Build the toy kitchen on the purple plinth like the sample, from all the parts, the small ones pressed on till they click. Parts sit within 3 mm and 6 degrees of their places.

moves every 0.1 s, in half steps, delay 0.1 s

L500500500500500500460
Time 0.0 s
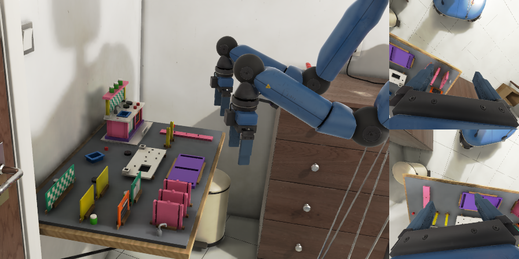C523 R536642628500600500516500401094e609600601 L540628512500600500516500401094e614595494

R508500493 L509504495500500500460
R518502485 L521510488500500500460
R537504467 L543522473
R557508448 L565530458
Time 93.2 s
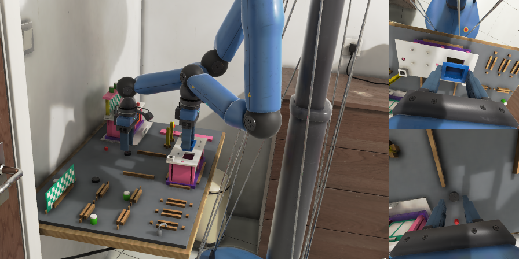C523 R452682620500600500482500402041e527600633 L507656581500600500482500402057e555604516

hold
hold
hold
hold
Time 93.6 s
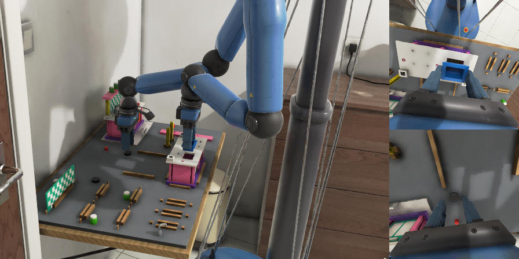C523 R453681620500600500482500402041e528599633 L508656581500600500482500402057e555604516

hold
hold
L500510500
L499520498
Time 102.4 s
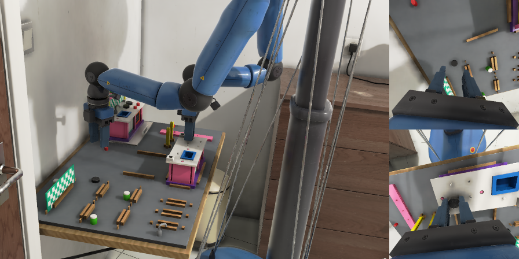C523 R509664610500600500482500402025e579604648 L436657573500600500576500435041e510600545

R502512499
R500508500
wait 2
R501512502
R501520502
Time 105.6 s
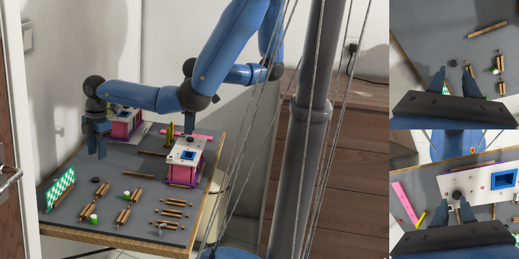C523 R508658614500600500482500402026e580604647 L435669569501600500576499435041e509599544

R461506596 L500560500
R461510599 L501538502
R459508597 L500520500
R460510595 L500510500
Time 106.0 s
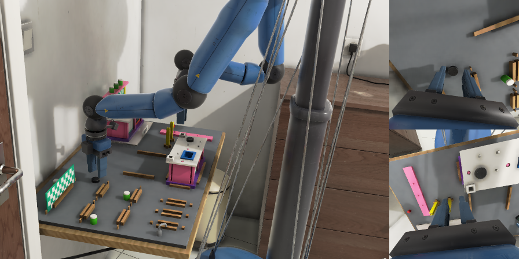C523 R500657633500600499482499402026e579605640 L435683569501600500576499435041e506598545

R462516588 L500506500
R467524575
R480530548
R491530521 L502500499
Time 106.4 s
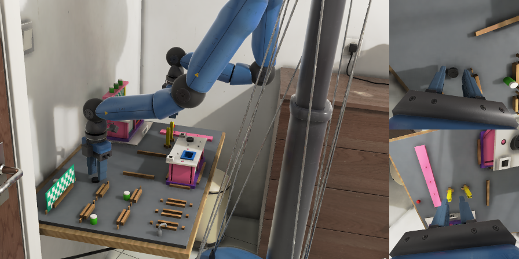C523 R492661652500600499482499402026e570606637 L434685569500600500576500435041e505597545

R497522505 L502500499
R500512500
R502506499
hold
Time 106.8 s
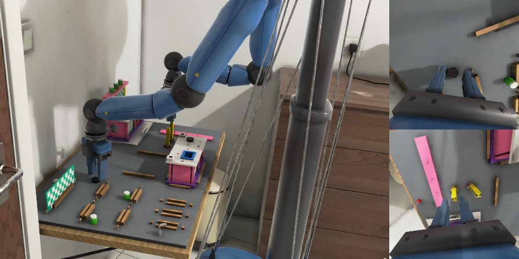C523 R491666655500600500482500402026e568606637 L435685569500600500576500435041e505597545

R500502500
hold
hold
R500500500
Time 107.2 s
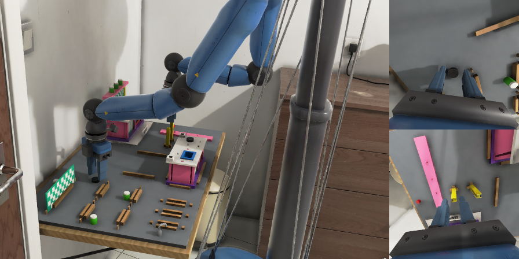C523 R491666655500600500482500402026e568606637 L435685569500600500576500435041e505597545

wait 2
L496504495500498500500
L492508494
L493514495
L497516497
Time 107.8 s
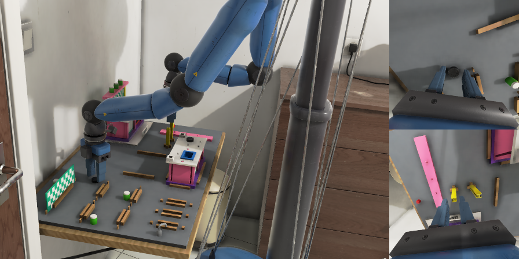C523 R491666655500600500482500402026e568606637 L433686568500600500577500436041e504597545

L499510498
hold
hold
L500500500500500500460
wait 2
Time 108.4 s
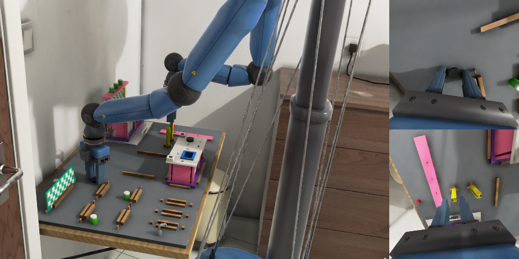C523 R491666655500600500482500402026e568606637 L433688568501600500577499436041e502596546

hold
hold
hold
hold
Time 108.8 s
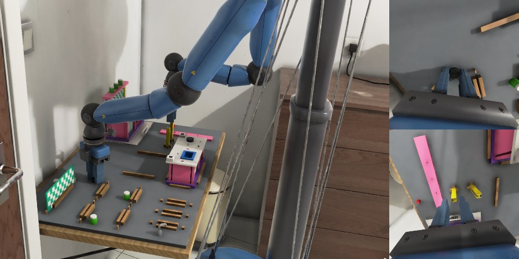C523 R491666655500600500482500402026e568606637 L433688568501600500577499436026e502596546

hold
L503482500
L508464504
L533454514500498500500
L558450525500494500500
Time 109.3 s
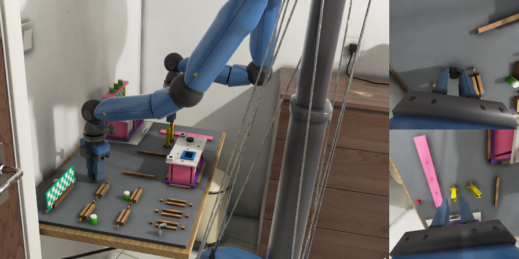C523 R490666655500600500482500402026e568606637 L434684568500600500577500436026e505597545

L581456534500492500500
L595466540500490500500
L600472544500490500500
L597474543500490497500
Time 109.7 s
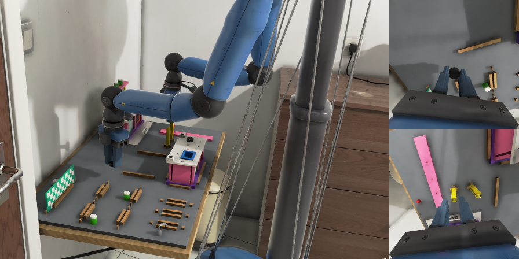C523 R491666655500600500482500402026e568606637 L450675575499600500580500440026e522604542

L597474543500490497500
L597474543500490500500
L599474542500490500500
L599474542500490497500
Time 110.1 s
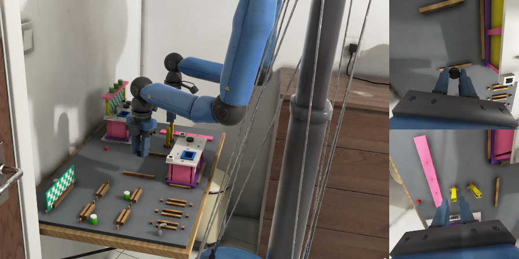C523 R491666655500600500482500402026e568606637 L471669584499600500585500447026e536606538

L599474542500490497500
L597474543502492499500
L593474542502492499500
L588478538500490497500
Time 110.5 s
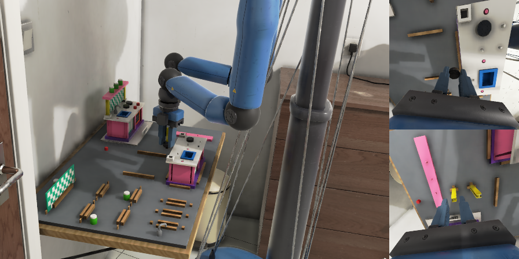C523 R491666655500600500482500402026e568606637 L492663594499600500588501453026e543607532

L566492528
L541508518500496500500
L519514510
L505512503
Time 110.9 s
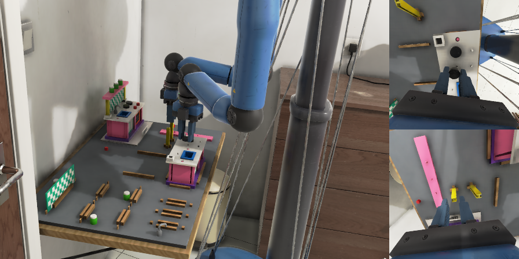C523 R491666655500600500482500402026e568606637 L507661600500600500590500457026e545607530

L500508500
L500506500
hold
hold
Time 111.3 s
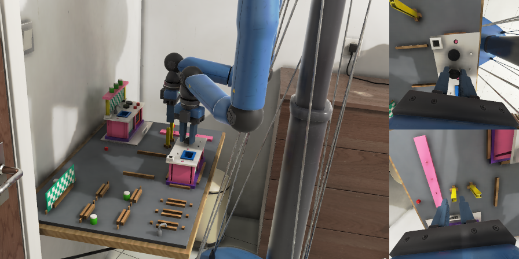C523 R491666655500600500482500402026e568606637 L507663600500600500591500458026e545607529

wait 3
L503502500
L504506502
L503508500
L500508500
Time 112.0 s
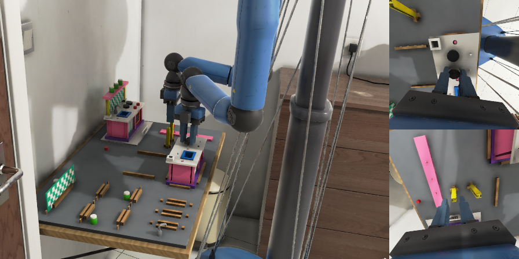C523 R491666655500600500482500402026e568606637 L508664600500600500591500458026e545607529

L500510500
L500508500
L500504500
hold
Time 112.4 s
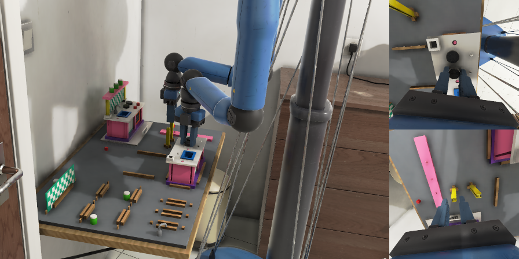C523 R491666655500600500482500402026e568606637 L508665600500600500591500458026e545606529

hold
L502512499
L500520497
L502528496499500498500
L502534496
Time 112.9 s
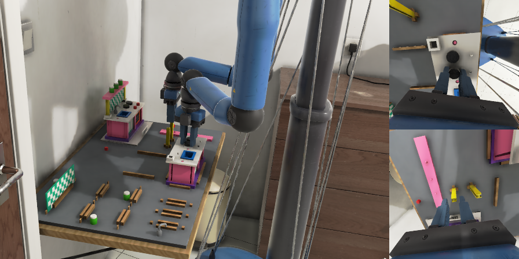C523 R491666655500600500482500402026e568606637 L508665600499600500591501458026e545606529

L502534496
L502528496
L502516496
L500504497
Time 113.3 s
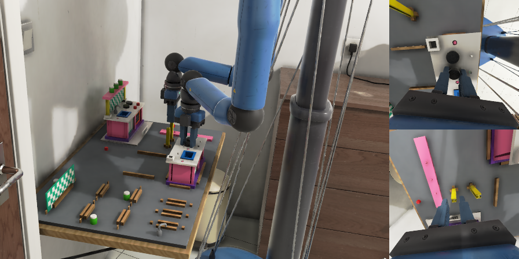C523 R491666655500600500482500402026e568606637 L508666600500600500591500458026e544606530

L500502500
hold
hold
hold
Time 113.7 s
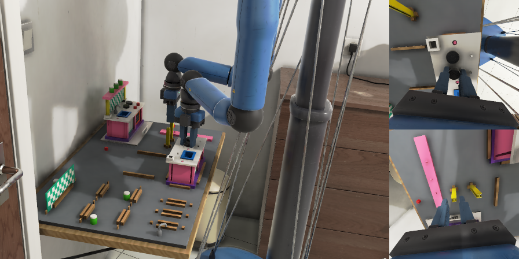C523 R491666655500600500482500402026e568606637 L508666600500600500591500458026e545607529

R500518500 L500502500500500500510
R500538500
R500556500
R500568500
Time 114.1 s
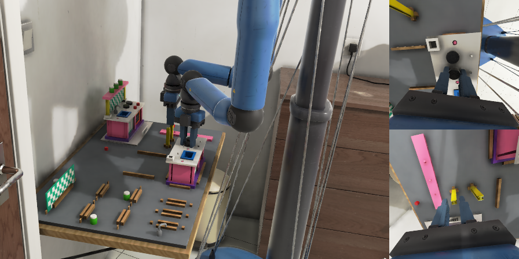C523 R491670655500600500482500402026e568606637 L508666600500600500591500458026e545607529

R502560499
R502544499
R503522500
hold
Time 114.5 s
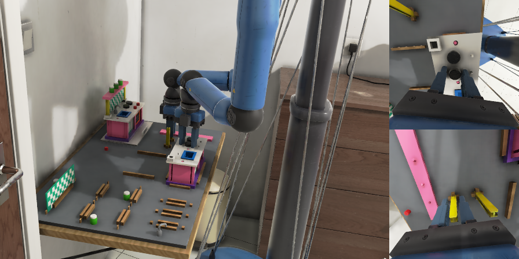C523 R491683655500600500482500402026e567606637 L508666600500600500591500458035e545607529

R500500500
R500500500500500500474
hold
hold
hold
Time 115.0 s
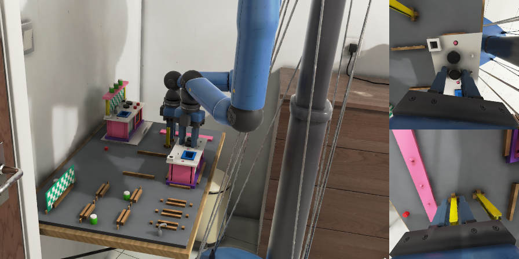C523 R491684655500600500482500402026e567606637 L508666600500600500591500458035e545607529

hold
hold
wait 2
R500484500 L502486499
R500464497 L500470497500500500484
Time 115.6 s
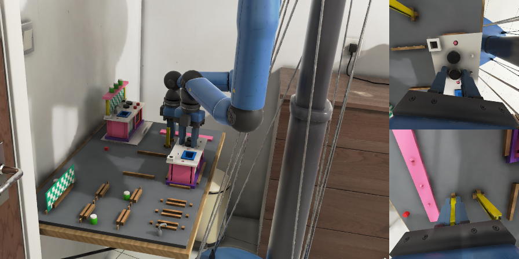C523 R491684655500600500482500402012e567606637 L508666600500600500591500458035e545607529

R502436487 L498456488500502500500
R509418474 L496454474500506497500
R517422446 L492474447502514496500
R525438421 L487496419503520497500
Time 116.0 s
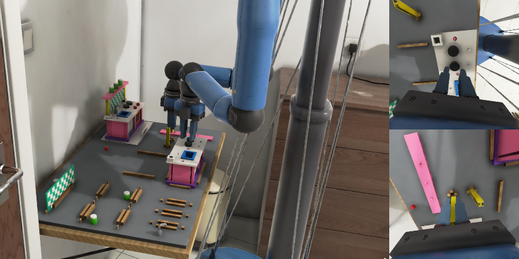C523 R492671652500600500482500402012e570606637 L507658598501600500590500456019e546606528

R529450410 L485508405503524497500
R532458405 L484514401503526497500
R530462406 L483516399503526497500
R527468414 L481514401502526496500
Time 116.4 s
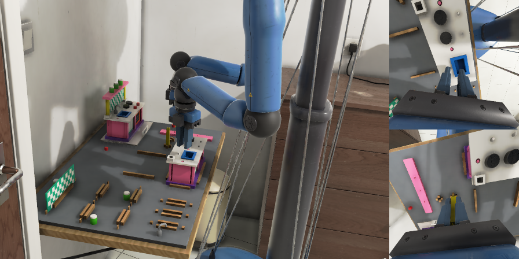C523 R497659633500600501482501402012e577605640 L504659578504600503581499441019e556605518

R519486436 L481514401502526496500
R512504461 L483516399503524497500
R506512482 L483516399502524499500
R502512493 L481516398500526497500
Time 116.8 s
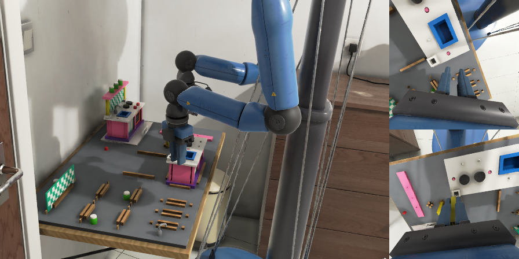C523 R502655620500600500482500402012e577605643 L500662556508600505568498427019e569602521

R502508499 L481516398502526496500
R500504500 L481516398502526496500
L480514396500526497500
R500502500 L480514396500526497500
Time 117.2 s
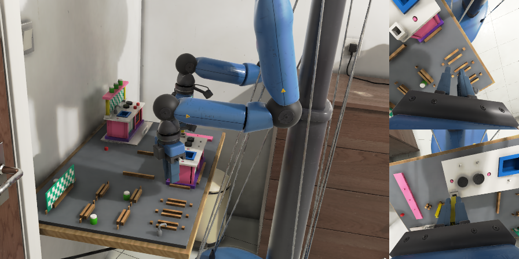C523 R502657619500600500482500402012e578605644 L496665534511599506552499415019e570603533

L480516396502526496500
L481516398502526496500
L483522409500524497500
L486530425500520497500
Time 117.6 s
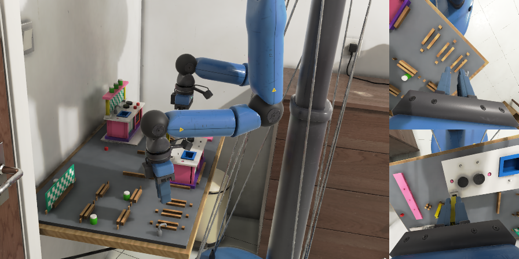C523 R502658619500600500482500402012e578605644 L493668512515599506535500406019e558605538

L491532452500512497500
L495530478
L498520494
L499512498
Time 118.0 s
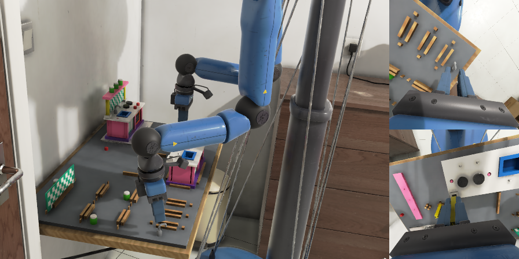C523 R502658619500600500482500402012e578605644 L491675501517598505526501403019e550606536

L500506500
hold
L500502500
hold
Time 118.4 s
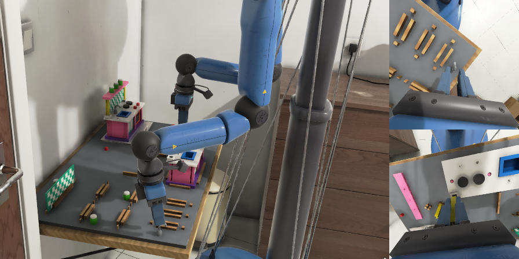C523 R502658619500600500482500402012e578605644 L490677501517598505526500403019e550606536

hold
hold
R502502499
R502506496500500503500
R502508496
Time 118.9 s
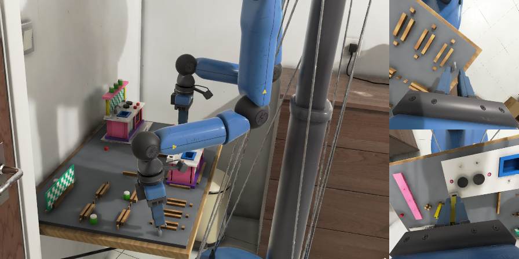C523 R502658618500600500482500402012e578605644 L490677501517598505526500403019e550606536

R502510499500500500500
R500514500
R500516500
R500512500
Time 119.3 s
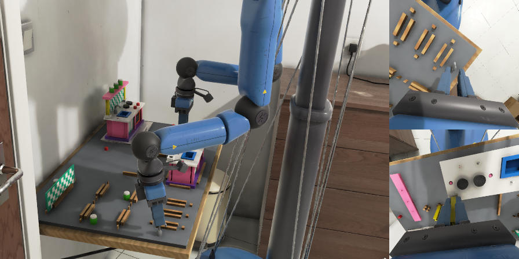C523 R502661618500600500482500402012e578605644 L490677501517598505526500403019e550606536

hold
hold
R500500500
hold
hold
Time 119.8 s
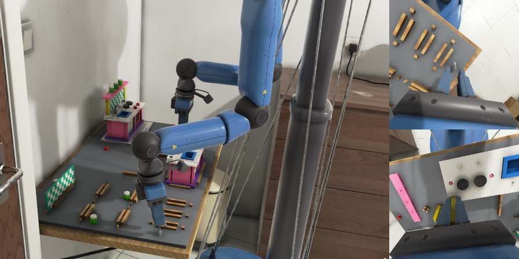C523 R502661618499600500482500402012e578605644 L490677501517598505526500403019e550606536

hold
R500500500500500500510
hold
hold
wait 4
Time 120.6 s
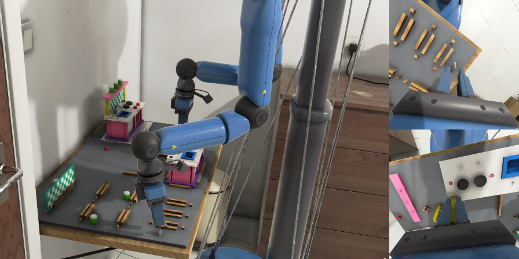C523 R502661618500600500482500402012e578605644 L490677501517598505526500403019e550606536

hold
hold
hold
hold
